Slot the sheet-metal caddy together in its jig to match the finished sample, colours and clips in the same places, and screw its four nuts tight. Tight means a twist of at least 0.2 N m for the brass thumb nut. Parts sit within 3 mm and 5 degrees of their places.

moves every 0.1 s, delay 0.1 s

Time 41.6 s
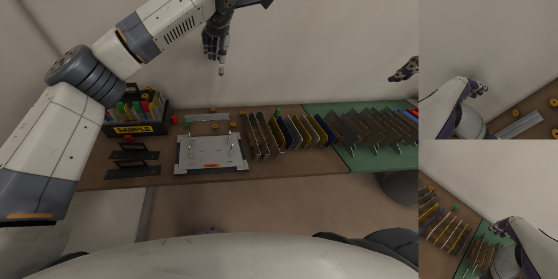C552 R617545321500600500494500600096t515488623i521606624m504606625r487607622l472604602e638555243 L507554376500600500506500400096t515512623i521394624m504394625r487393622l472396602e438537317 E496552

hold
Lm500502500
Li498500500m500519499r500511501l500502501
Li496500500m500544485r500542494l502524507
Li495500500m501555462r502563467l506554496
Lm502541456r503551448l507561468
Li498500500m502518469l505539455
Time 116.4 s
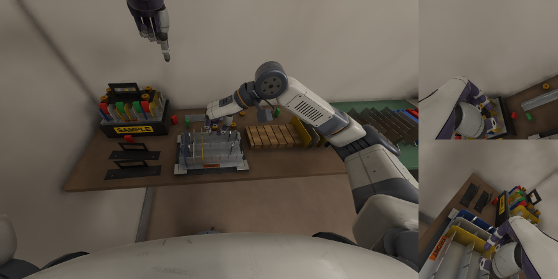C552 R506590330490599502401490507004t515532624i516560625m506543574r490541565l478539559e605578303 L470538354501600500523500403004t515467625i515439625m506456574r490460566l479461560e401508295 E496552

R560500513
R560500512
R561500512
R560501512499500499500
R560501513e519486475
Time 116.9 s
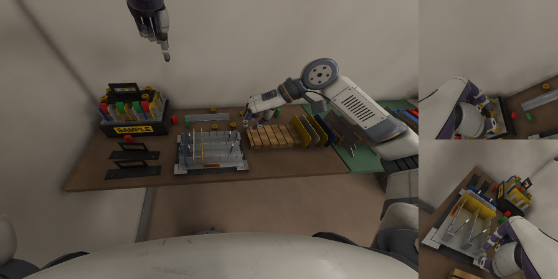C552 R538590337490599502401490507004t515533624i516560625m506543574r490541566l478539560e622574286 L470538354501600500523500403004t515467625i515439625m506456574r490460566l479461560e401508295 E496552

R560500513
R561500513500500499500
R560501512
R560501513
R559502512499500498500
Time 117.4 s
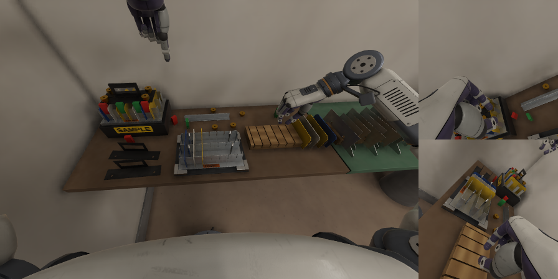C552 R570590343491600501401491507004t515533624i516560625m506543574r490541566l478539560e630568274 L470538354501600500523500403004t515467625i515439625m506456574r490460566l479461560e401508295 E496552

R548507510
R532515507
R516518504
R506511501
R501503500
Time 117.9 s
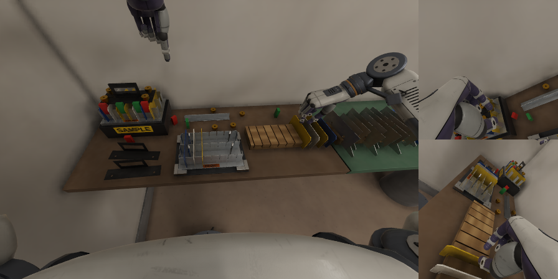C552 R591595347492600500401492507004t515533624i516560625m506543574r490541566l478539560e631568272 L470538354500600500523500403004t515467625i515439625m506456574r490460566l479461560e401508295 E496552

hold
hold
hold
R499506501500499500500
R499512501500498500500
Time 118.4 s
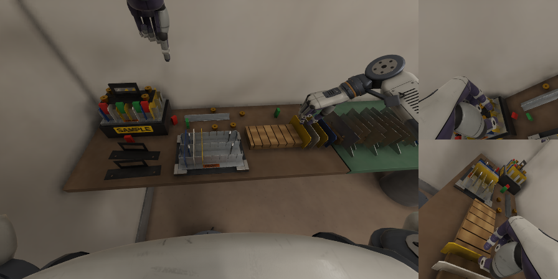C552 R591596347492600500401492507004t515533624i516560625m506543574r490541566l478539560e631568272 L470538354500600500523500403004t515467625i515439625m506456574r490460566l479461560e401508295 E496552

R500515500
R500514500
R500509500
Rt500505500i501496500
R500500500
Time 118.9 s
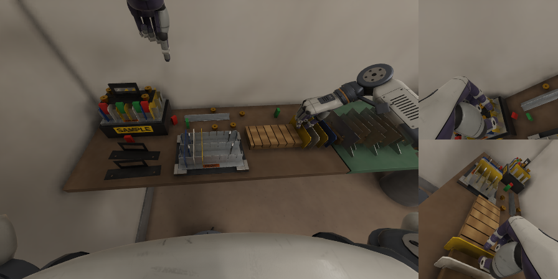C552 R591602347492600500400492505003t515533624i516560625m506543574r490541566l478539560e631569272 L470538354500600500523500403004t515467625i515439625m506456574r490460566l479461560e401508295 E496552

Rt499505500i500496500
Rt500505500i500496500
Rt500505500i500496500
Rt500505500i501495500
Rt500503499i500498499
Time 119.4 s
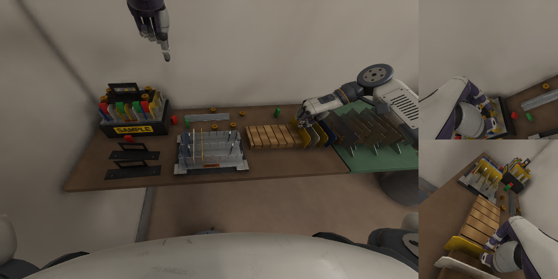C552 R591602347492600500400492505000t515540625i516555626m506543574r490541566l478539560e631569272 L470538354500600500523500403004t515467625i515439625m506456574r490460566l479461560e401508295 E496552

Rt501507497i501494497m500500498r500500499l501500499
Rt501511495i502490495m500500497r500500497l501500497
Rt501512496i502489496m500500497
Rt501511496m500500497r500500497l501500497
Rm500500497r500500497l501500497
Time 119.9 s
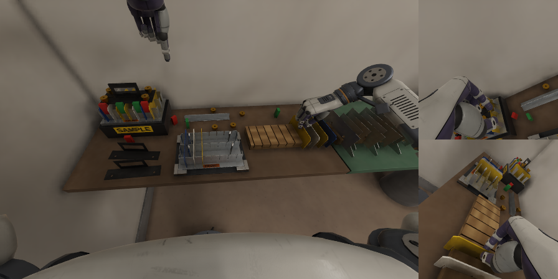C552 R591602347492600500400492505000t515542624i517554625m507544571r490541563l479539557e631569271 L470538354500600500523500403004t515467625i515439625m506456574r490460566l479461560e401508295 E496552

R500498500m500500497
R500490500m500500497r500500497l500500498e501494501
R500479500m500500497l500500498
R500464500m500500497r500501497l500500498
R497454499
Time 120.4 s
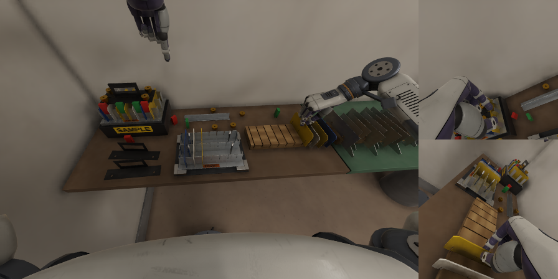C552 R591596347492600500400492505000t515542624i517554625m507544567r491540559l479539553e631568272 L470538354500600500523500403004t515467625i515439625m506456574r490460566l479461560e401508295 E496552

R486450497m500500497r499501498l500501499
R473456494
R458471491
R447485489m500501499r500501499l500501499
R442495487e494503510
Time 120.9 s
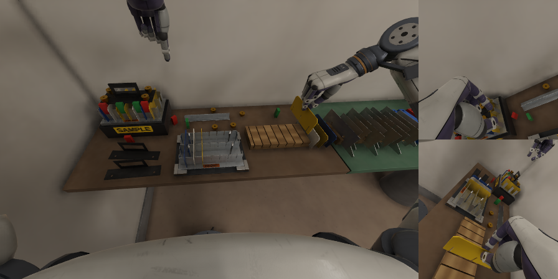C552 R578576345493600500400493505000t515542624i517554625m507544563r490541557l479540552e629565278 L470537354500600500523500403004t515467625i515439625m506456574r490460566l479461560e401508295 E496552

R441498487500500501500e493502512
R442500487
R442500488
R441500488
R441500487
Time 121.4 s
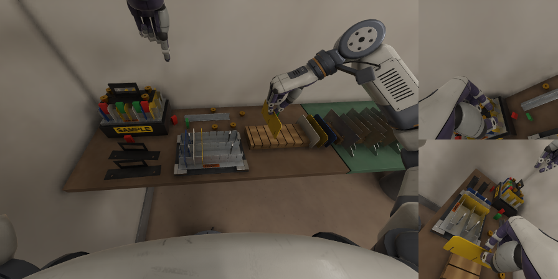C552 R547575338493600500400493505000t515542624i517554625m507545563r490542556l478541551e624567286 L470538354500600500523500403004t515467625i515439625m506456574r490460566l479461560e401508295 E496552

R441500487
R441500487
R442500487
R442501487
R446508488e468502525
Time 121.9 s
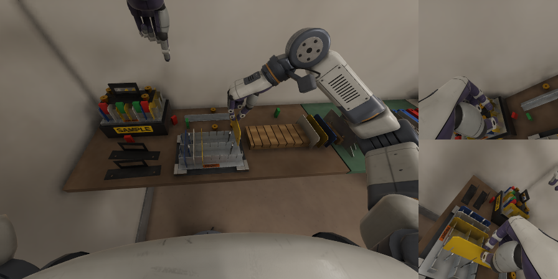C552 R516575331493600500400493505000t515542624i517554625m507545563r490542556l478541551e609570302 L470538354500600500523500403004t515467625i515439625m506456574r490460566l479461560e401508295 E496552

R452517489e471505519
R469524493
R487525497
R498517500
R501507500t502510497r500501499l500501500
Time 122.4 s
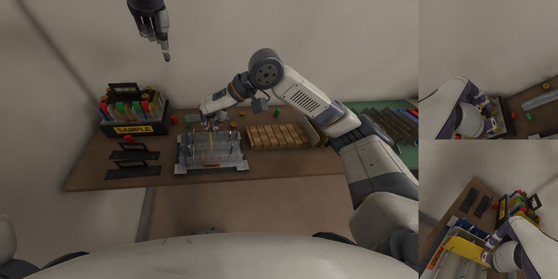C552 R499585328493600500400493505000t515542624i517554625m507545563r490542556l478541551e598573310 L470538354500600500523500403004t515467625i515439625m506456574r490460566l479461560e401508295 E496552

hold
hold
hold
R501501500501500502500
R501503500502501503500
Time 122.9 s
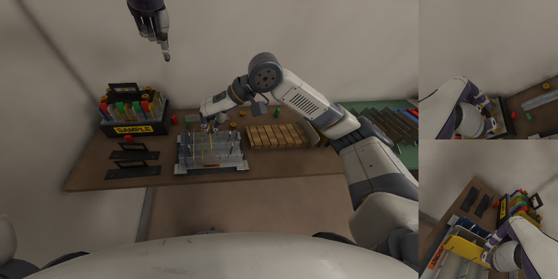C552 R499586328492600500400492505000t515541624i517554625m507545563r490543556l478542551e598575309 L470538354500600500523500403004t515467625i515439625m506456574r490460566l479461560e401508295 E496552

R501505500
R500505500500501501500
R500506499
R500505500
R501505500
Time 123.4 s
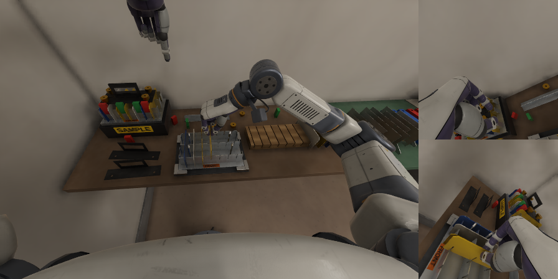C552 R499589328489599502401489506000t515541624i517554625m507545563r490543556l478542551e600577307 L470538354501600500523500403004t515467625i515439625m506456574r490460566l479461560e401508295 E496552

R500505500
R500505500
R500505500
R500505500
R500505499
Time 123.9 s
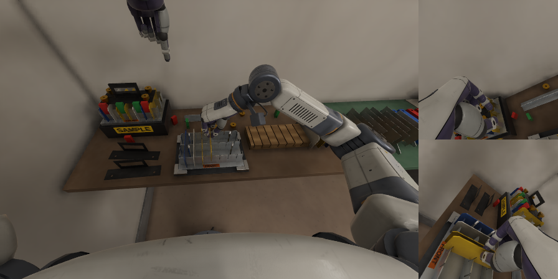C552 R499592328489599502401489506000t515541624i517554625m507545563r490543556l478542551e600578306 L470538354500600500523500403004t515467625i515439625m506456574r490460566l479461560e401508295 E496552

R500505500
R500505500
R500505500
R500505500
R500505500
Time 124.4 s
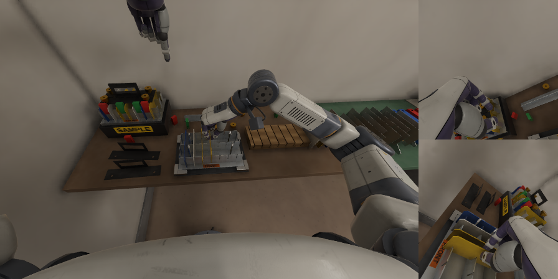C552 R499594328489599502401489506000t515541624i517554625m507545563r490543556l478542551e601580305 L470538354500600500523500403004t515467625i515439625m506456574r490460566l479461560e401508295 E496552

R500505500
R500505500
R500505500
R500505500
R500505500
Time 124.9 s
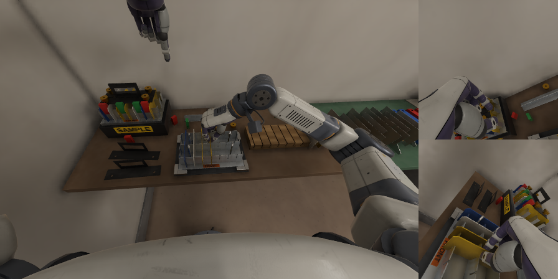C552 R499597328489599502401489506000t515541624i517554625m507545563r490543556l478542551e601581305 L470538354500600500523500403004t515467625i515439625m506456574r490460566l479461560e401508295 E496552

R500505500
R500505500
R500505500
R500504500t503511496
R500500500
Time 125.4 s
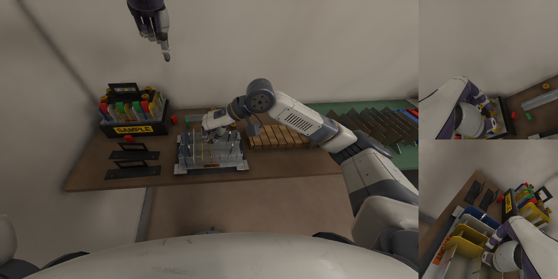C552 R499600328489599502401489506000t515542624i517554625m507545563r490543556l478542551e601582304 L470538354500600500523500403004t515467625i515439625m506456574r490460566l479461560e401508295 E496552

hold
hold
hold
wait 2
Rt501509497i501491497
Rt501504499i501496499
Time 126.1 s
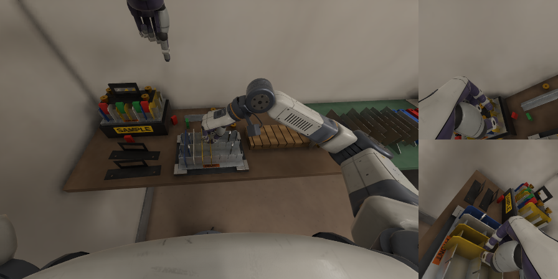C552 R499600328489599502401489506000t516542624i517554625m507545563r490543556l478542551e601582304 L470538354500600500523500403004t515467625i515439625m506456574r490460566l479461560e401508295 E496552

Rt500499500i500501500
Rt500497500i500503500
Rt500495500i499504500
Rt500492500i499506500m500499504r500498504l501498502
Rt499492500i499504500l500499503
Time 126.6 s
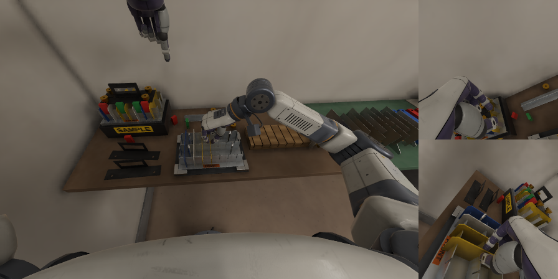C552 R499600328489599502401489506000t516538624i516557626m507545563r490543556l478542551e601582304 L470538354500600500523500403004t515467625i515439625m506456574r490460566l479461560e401508295 E496552

Rt500493500m500499508r500498507l501498506
R500500500t500495500l500500504
R501493500t500496500m500501504r500499504l500500502
R503484500m500500502r500500502l500500502
R517478503t500501500m499500502r500500502
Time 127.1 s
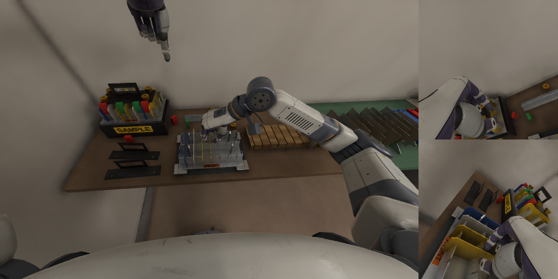C552 R499598328489599502401489506007t515530624i515561626m507544572r490540564l478540557e601582304 L470538354500600500523500403004t515467625i515439625m506456574r490460566l479461560e401508295 E496552

R534478507t500503501r500500502
R549484511m500500502l500500501
R556493511t500502500
R560499512500500499500m500500501
R559500512
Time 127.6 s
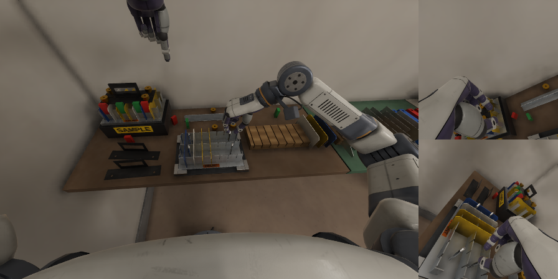C552 R521590332489599502401489506004t515533625i515561626m506543574r490540566l478540559e613576296 L470538354501600500523500403004t515467625i515439625m506456574r490460566l479461560e401508295 E496552

R560500513499500499500l501499501
R560500513
R560500513
R560500512500500499500e517487475
R559501512e514485479
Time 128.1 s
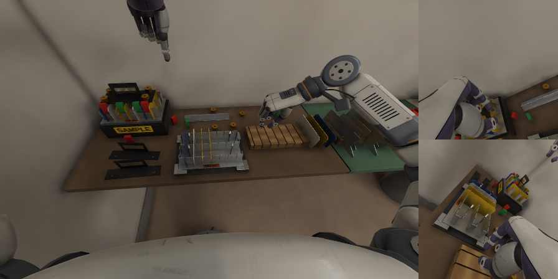C552 R552590338490599501401490506004t515533624i515561626m506543574r490540566l479539560e626571280 L470538354501600500523500403004t515467625i515439625m506456574r490460566l479461560e401508295 E496552

R558500512500500498500
R560500512
R559500512
R558503512499500499500
R555506512
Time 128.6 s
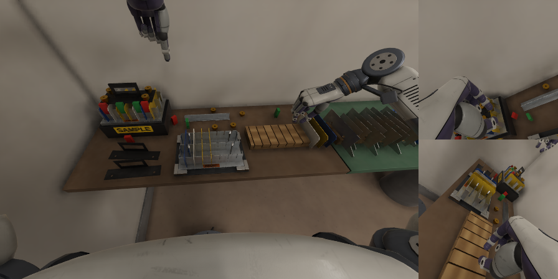C552 R583590345491600502401491506004t515533624i515561626m506543574r490540566l479539560e632566271 L470537354501600500523500403004t515467625i515439625m506456574r490460566l479461560e401508295 E496552

R542511509
R526516506
R512514503
R504507501
hold
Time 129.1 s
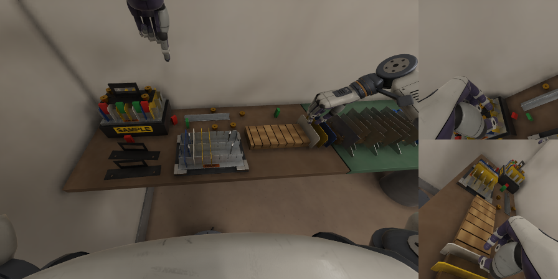C552 R600595348491600501401491506004t515533624i515561626m506543574r490540566l479539560e631566271 L470537354500600500523500403004t515467625i515439625m506456574r490460566l479461560e401508295 E496552

hold
R500506501500499499500
R500512501
R500515500499499499500
R500513500
